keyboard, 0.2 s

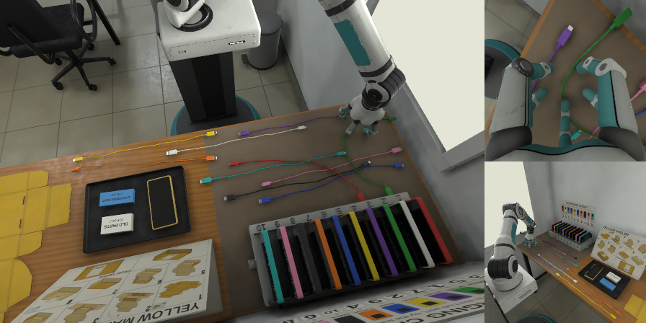R 395 753 470, 16 97 18, -10 20 -98, 67, tips 0 -41 147, 40 -13 147, 25 34 147, -24 33 147, -40 -13 147. Base. Camera 1599, -2 92 39, 100 2 0

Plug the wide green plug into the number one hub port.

> a11 s1
